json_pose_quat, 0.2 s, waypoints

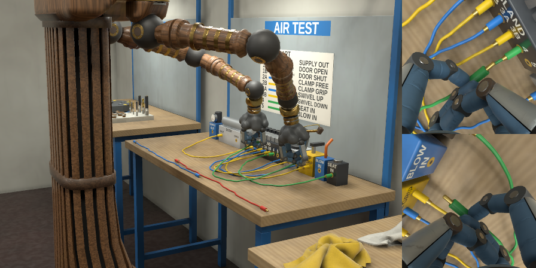R 664 -396 68, 20 -3 -98, -97 14 -20, 0, tips 0 36 115, 11 0 157, 0 -6 140, -11 0 157. L 658 -69 81, 16 25 -95, 97 14 20, 0, tips 0 -35 115, 11 -1 156, 0 7 140, -11 -1 156. Base. Camera -643 -2087 628, 45 87 -20, 89 -46 0
{"right": {"position": [0.664, -0.396, 0.068], "rotation": [0.064, -0.653, 0.751, -0.078], "gripper": 0.000, "thumb": [0.000, 0.036, 0.115], "index": [0.011, 0.000, 0.157], "middle": [0.000, -0.006, 0.140], "ring": [-0.011, 0.000, 0.157]}, "left": {"position": [0.658, -0.069, 0.081], "rotation": [0.020, -0.637, -0.756, -0.150], "gripper": 0.000, "thumb": [0.000, -0.035, 0.115], "index": [0.011, -0.001, 0.156], "middle": [0.000, 0.007, 0.140], "ring": [-0.011, -0.001, 0.156]}, "base": [0.000, 0.000, 0.000]}

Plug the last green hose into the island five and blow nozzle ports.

{"right": {"position": [0.669, -0.406, 0.054], "rotation": [0.073, -0.681, 0.724, -0.077], "thumb": [0.000, 0.035, 0.122], "index": [0.004, 0.001, 0.151], "middle": [0.000, -0.012, 0.132], "ring": [-0.004, 0.000, 0.151]}, "left": {"position": [0.665, -0.095, 0.061], "rotation": [0.015, -0.672, -0.724, -0.155], "thumb": [0.000, -0.034, 0.119], "index": [0.004, -0.001, 0.150], "middle": [0.000, 0.012, 0.131], "ring": [-0.004, -0.001, 0.150]}}
